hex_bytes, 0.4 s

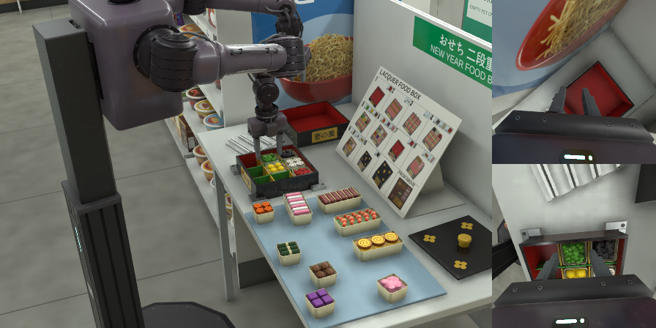R 12 921 1670, 0 100 0, 95 0 31, 58. L 125 806 1981, 14 95 29, 89 0 -45, 30. Base. Camera 980, -3 50 87, 100 6 0

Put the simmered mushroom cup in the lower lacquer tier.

7E980180A8008008007A2800800800800800800B9C800800800
